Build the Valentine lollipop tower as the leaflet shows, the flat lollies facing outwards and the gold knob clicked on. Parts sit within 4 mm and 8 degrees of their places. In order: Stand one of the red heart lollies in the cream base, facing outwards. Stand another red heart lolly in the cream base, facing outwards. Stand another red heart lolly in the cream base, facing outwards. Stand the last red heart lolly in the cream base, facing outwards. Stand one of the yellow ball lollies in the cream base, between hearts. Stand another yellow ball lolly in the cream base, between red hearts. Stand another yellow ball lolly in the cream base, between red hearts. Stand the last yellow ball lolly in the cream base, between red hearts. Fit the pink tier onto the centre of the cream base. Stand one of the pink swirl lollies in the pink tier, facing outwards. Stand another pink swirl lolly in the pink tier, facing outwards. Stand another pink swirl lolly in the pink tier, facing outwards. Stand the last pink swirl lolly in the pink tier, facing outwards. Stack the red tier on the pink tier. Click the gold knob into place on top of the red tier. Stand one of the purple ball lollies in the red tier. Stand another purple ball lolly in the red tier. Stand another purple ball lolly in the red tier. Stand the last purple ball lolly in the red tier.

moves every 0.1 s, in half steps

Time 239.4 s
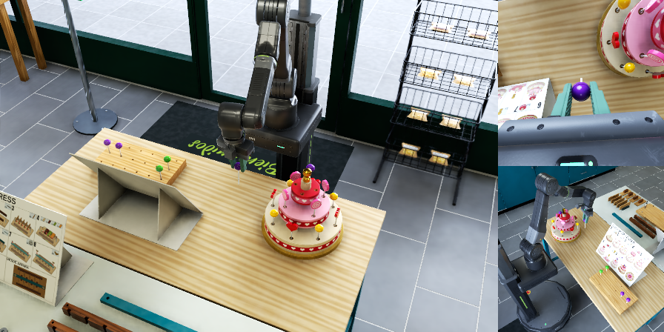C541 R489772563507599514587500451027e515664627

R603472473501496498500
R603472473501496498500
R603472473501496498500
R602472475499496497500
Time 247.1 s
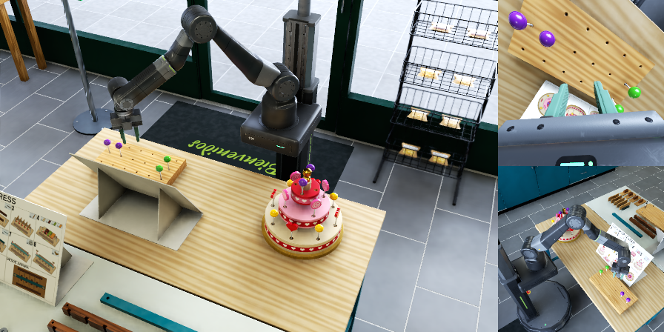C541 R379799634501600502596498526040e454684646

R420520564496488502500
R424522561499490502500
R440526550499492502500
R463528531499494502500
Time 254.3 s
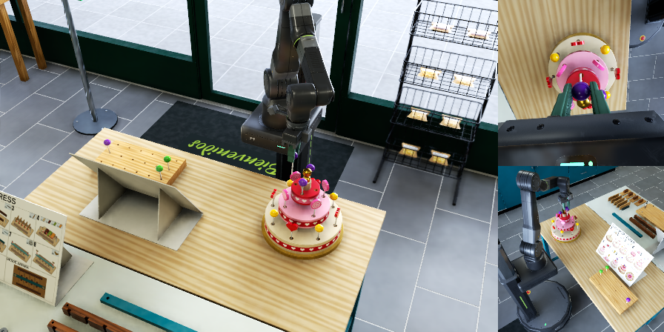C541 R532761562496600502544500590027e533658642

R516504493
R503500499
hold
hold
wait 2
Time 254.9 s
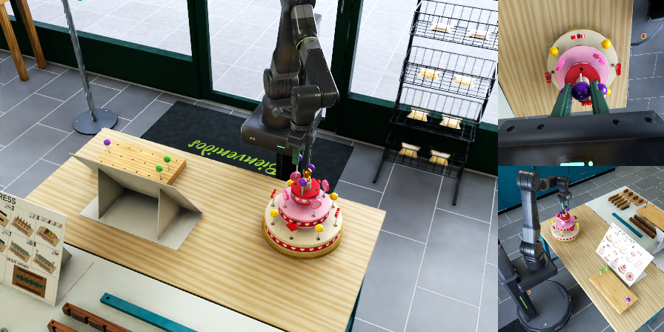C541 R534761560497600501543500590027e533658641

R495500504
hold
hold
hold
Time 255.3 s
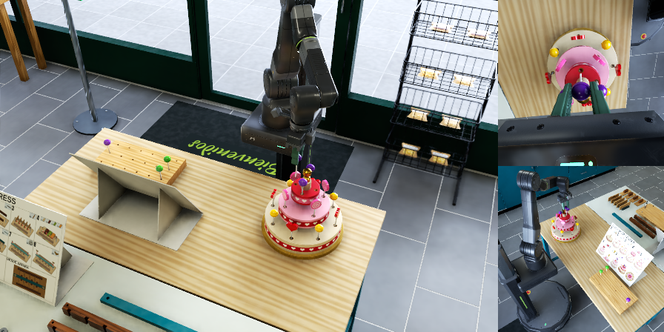C541 R533761561497600501543500590027e533658641

R499512502501498498500
R499526502
R498530499503500499500
R499528502
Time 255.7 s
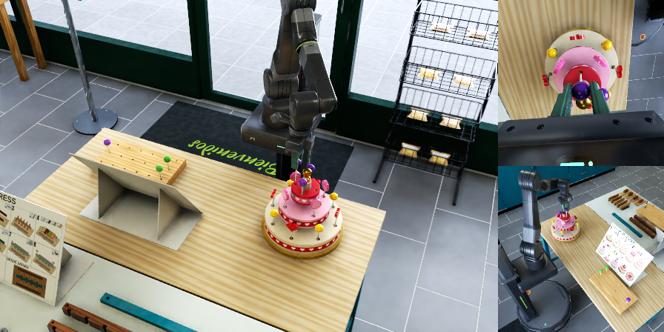C541 R533767560498600503543498590027e534659638

R499524502
R499522502
R499524502
R499526502
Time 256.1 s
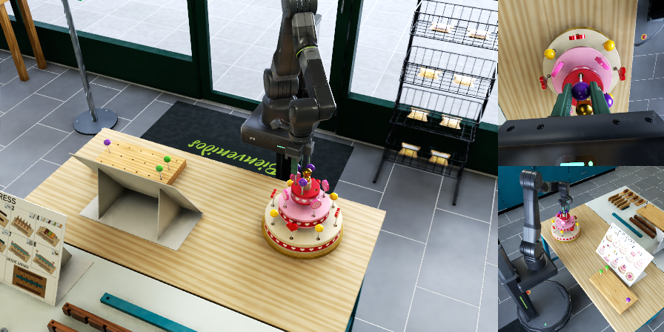C541 R533772560498600503543498590027e534660635

R498524503
R499520502
R499512502
hold
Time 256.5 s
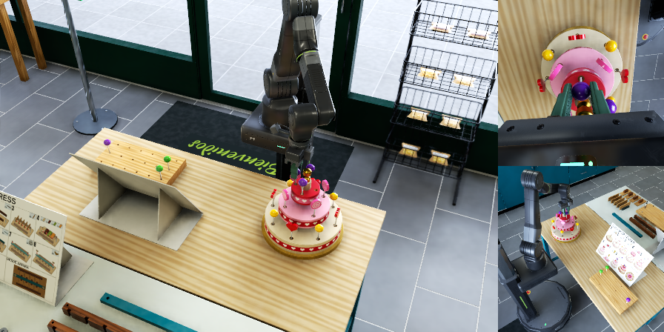C541 R533776560498600503543498590027e535662632

hold
hold
R500498504500500500513
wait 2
R499500502
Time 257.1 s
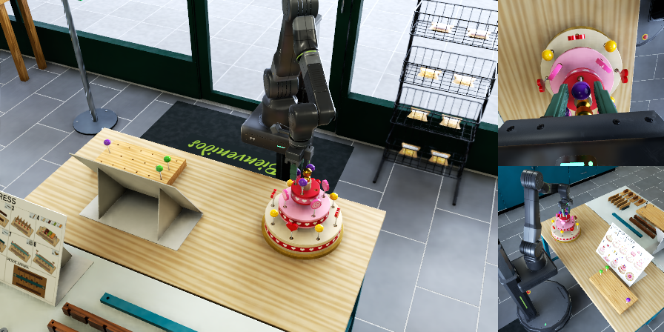C541 R533776560498600503543498590040e535661632

hold
hold
R499488502
R499472502
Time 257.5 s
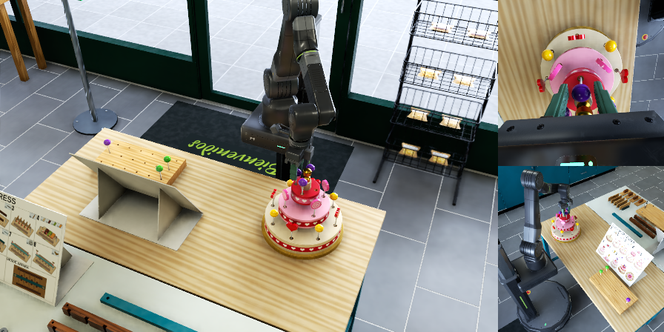C541 R534776560498600503543498590040e535661633

R488466509498502499500
R468472518500508500500
R442486531500514500500
R420504541500518500500
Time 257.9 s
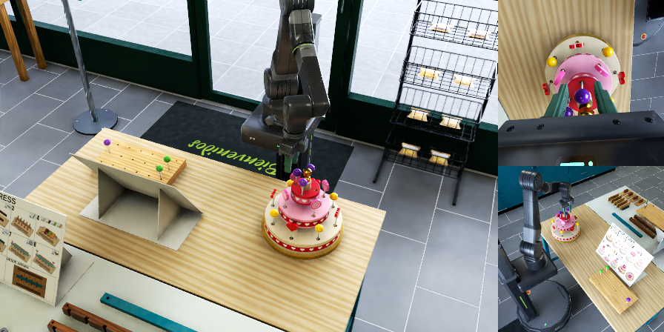C541 R527770564498600503548498588040e531659638

R406512548500522500500
R403516549500524500500
R403516549499524502500
R403518549499524502500
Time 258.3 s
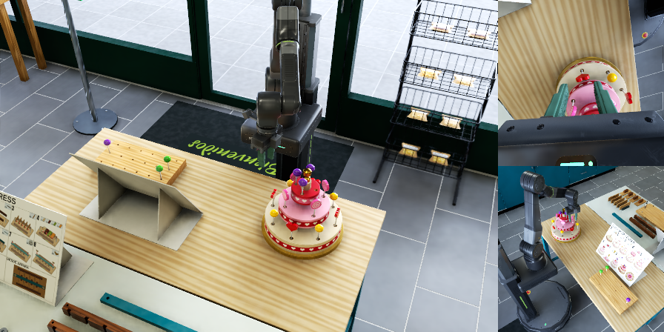C541 R509773572499600503560498580040e524657642

R403518549499524502500
R403516549499522502500
R405516550499522502500
R405516550500524500500
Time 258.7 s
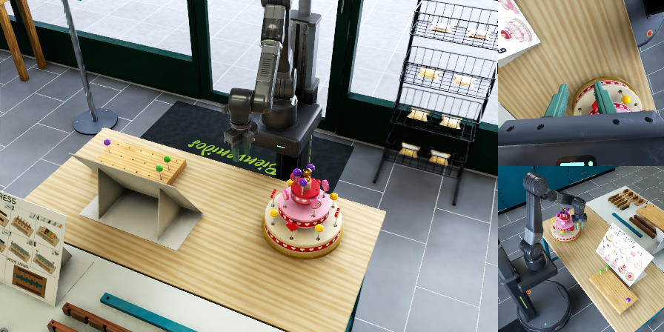C541 R486778584499600502575499566040e517657644

R404516547500524500500
R404516547499524502500
R403518549501524503500
R403518549501524503500
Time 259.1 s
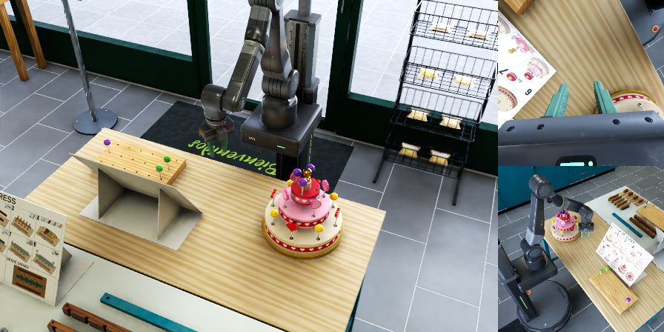C541 R465781595500600502586499552040e508658644

R404518547499522502500
R404516547499522502500
R403516549501524503500
R404516547502524501500
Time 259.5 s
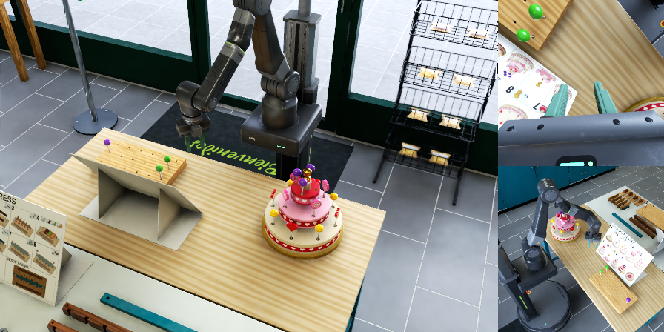C541 R444785605500600501593500536040e496661643

R404518547500524500500
R404518547499524502500
R404516547499524502500
R404516547501524503500
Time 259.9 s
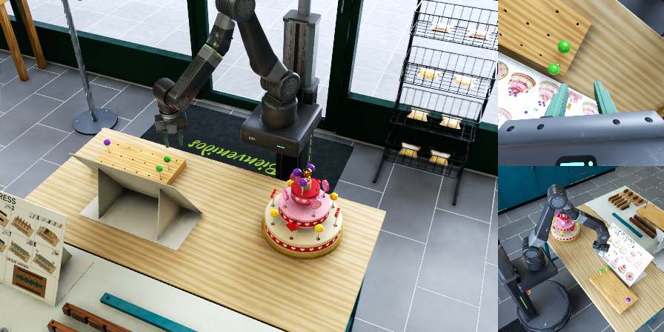C541 R423789615501600501598499518040e483666643

R406516548501522503500
R406516548499522502500
R406516548499524502500
R406516548500524500500
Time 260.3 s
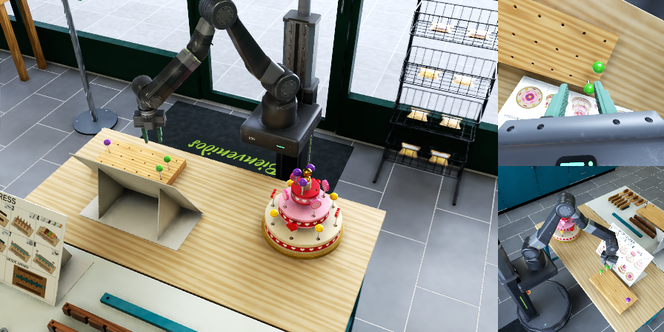C541 R402793626500600501600500501040e468673645

R408516548500524500500
R407516547501524503500
R407516547501524503500
R408516548499524502500
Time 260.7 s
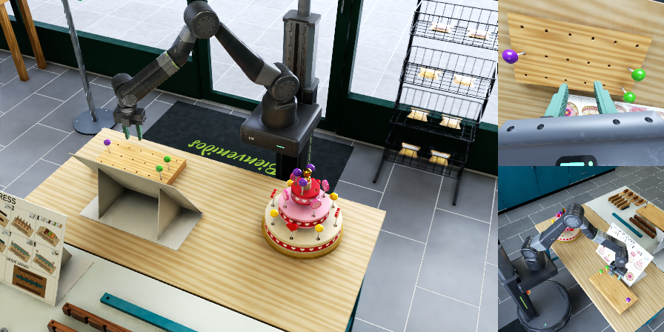C541 R381797636500600501598500483040e454683648

R407516549499522502500
R406516548499522502500
R409518546499522502500
R415520545499522502500
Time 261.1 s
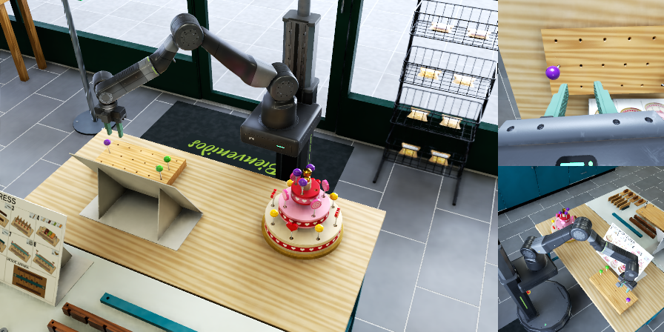C541 R360801647500600500594500466040e440696653

R432522536499518502500
R458526524502512501500
R482520510
R495508504499502502500
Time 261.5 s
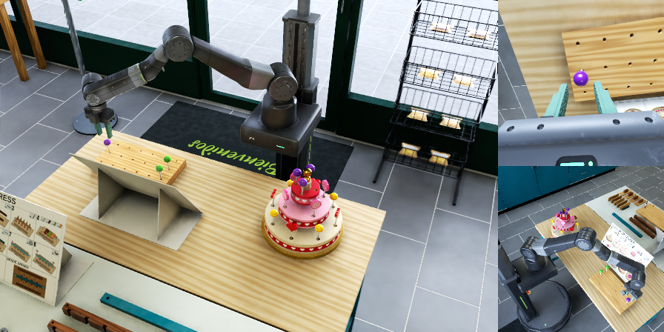C541 R349807652501600500590500457040e433707655

hold
hold
hold
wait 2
R505496499
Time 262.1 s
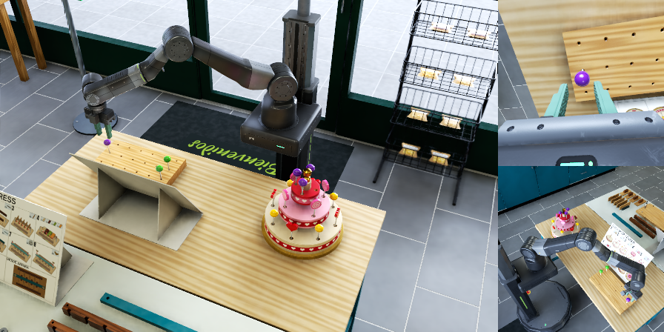C541 R349807652500600500590500457040e433707656

hold
R505498499
hold
hold
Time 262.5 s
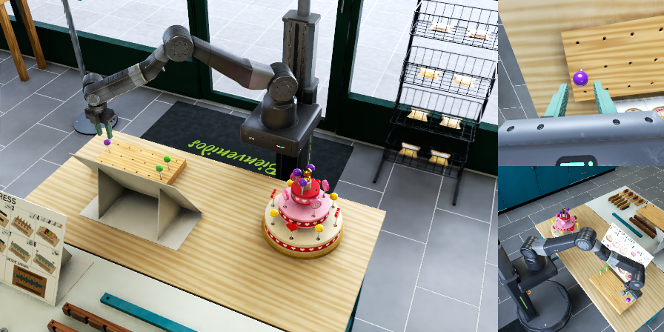C541 R350807652500600500590500457040e433706655

R503510502
R505524503503500499500
R506534501
R504536500
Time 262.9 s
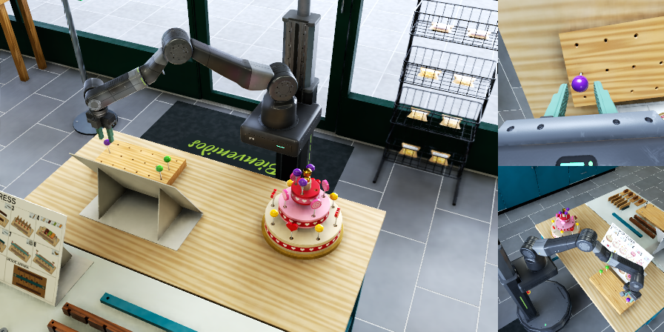C541 R350813652500600501590500457040e432709655

R503532502
R503528502
hold
R502502501
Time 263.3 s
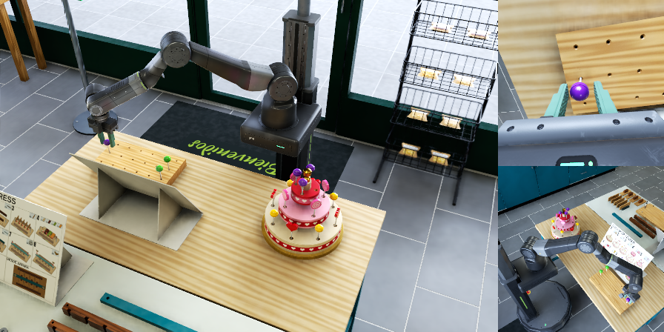C541 R350818652501600501590500457040e430712654

hold
R502498501500500500460
hold
hold
hold
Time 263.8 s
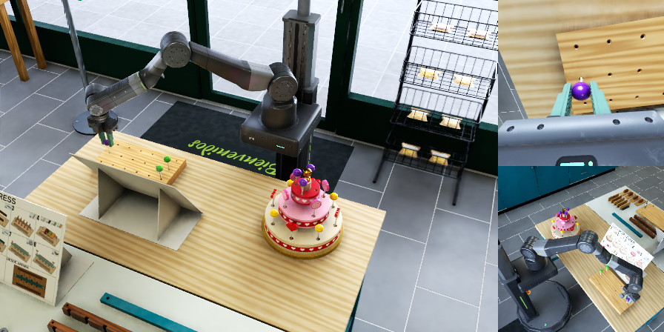C541 R350818652501600501590500457027e430712654

hold
hold
R503488499
R503472499
R504456500
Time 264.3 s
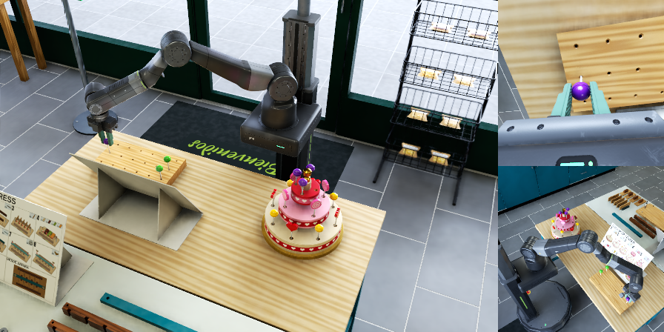C541 R350815652500600501590500457027e431711655

R507444500
R524446491500504500500
R552454475500510500500
R578462463500516500500
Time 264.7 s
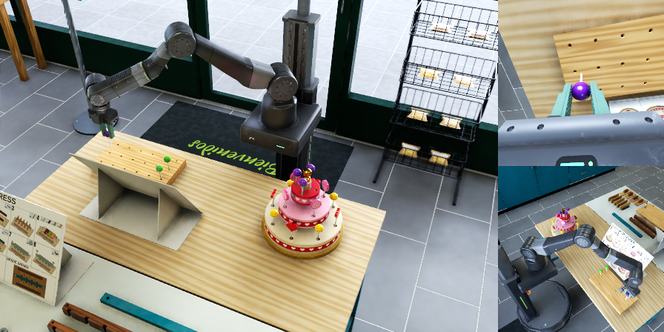C541 R355805649500600501589500454027e437701654

R590464458498520499500
R594464456498520499500
R594464456500520500500
R595464454501522498500
